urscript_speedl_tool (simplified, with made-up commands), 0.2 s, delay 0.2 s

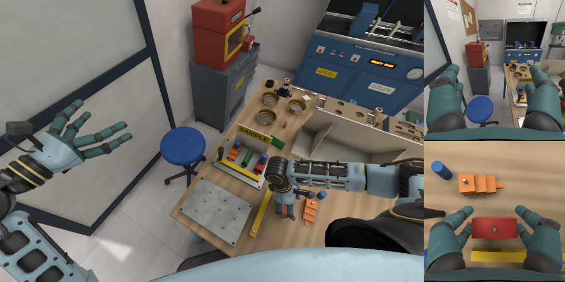R 297 689 196, 43 87 -23, -46 0 -89, 69, tips 19 -42 131, 19 42 131, -19 46 131, -19 -46 131. L -249 298 272, 48 7 87, 88 2 -48, 112, tips 19 66 131, 19 -66 131, -19 -66 131, -19 66 131. Base. Camera 749, 0 81 59, 100 0 0

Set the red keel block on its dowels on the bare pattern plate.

right: speedl(in_tool([0.027, 0.002, -0.056, -0.05, 0.00, 0.07]), a=5)
right: rq_move(90)
right: set_thumb([0.000, -0.009, 0.000])
right: set_index([0.000, 0.008, 0.000])
right: set_middle([0.000, 0.005, 0.000])
right: set_ring([0.000, 0.000, 0.000])
left: speedl(in_tool([0.000, 0.000, 0.000, 0.00, 0.00, 0.00]), a=5)
left: rq_move(0)
left: set_thumb([0.000, 0.000, 0.000])
left: set_index([0.000, 0.000, 0.000])
left: set_middle([0.000, 0.000, 0.000])
left: set_ring([0.000, 0.000, 0.000])
set_base([0.000, 0.000, 0.00])
